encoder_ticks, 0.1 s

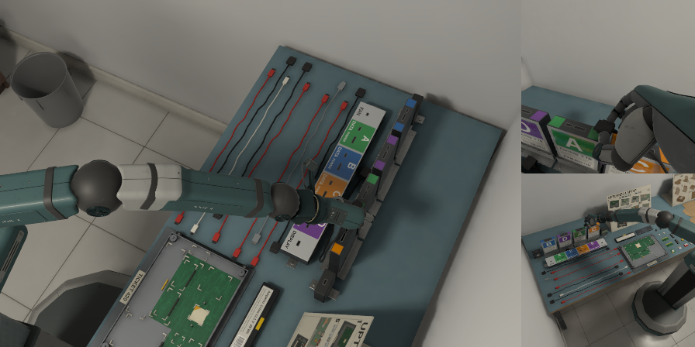R joints 69 78 43 10 50, 392 -764 170, 55 -16 -82, -28 -96 -1, 9, tips 18 30 107, 18 63 108, 7 45 63. Torso joints 768. Base. Camera -157 -789 1431, 41 18 -89, 27 -96 -7
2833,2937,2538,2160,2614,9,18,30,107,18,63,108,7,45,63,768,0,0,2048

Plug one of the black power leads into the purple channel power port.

2834,2971,2503,2157,2612,0,18,40,102,20,51,103,7,45,63,769,0,0,2048
